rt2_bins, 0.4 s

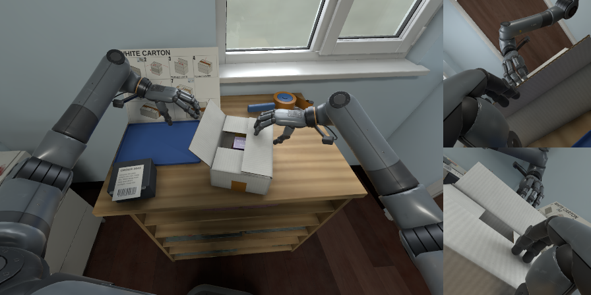R 611 -68 105, 6 44 -90, 10 89 44, 61, tips 17 8 124, 27 86 125, 6 86 124, -16 86 121. L 606 229 151, 2 -43 -90, -6 90 -43, 95, tips 17 9 123, 29 -102 125, 6 -103 124, -18 -103 121. Base. Camera 128 14 560, 66 11 -74, 16 -99 0

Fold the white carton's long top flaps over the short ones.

0 128 128 128 128 128 128 102 128 128 128 128 128 128 128 128 128 128 128 128 127 80 137 128 128 128 4 128 128 128 128 128 128 128 128 128 128 128 128 128 128 128
